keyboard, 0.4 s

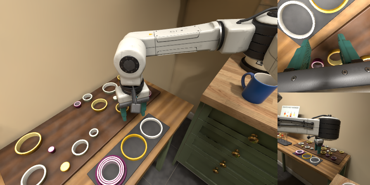R -20 393 302, 0 100 -1, -95 0 -32, 58. Base. Camera 460, 0 69 72, 100 0 0

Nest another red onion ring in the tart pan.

> d29 w82
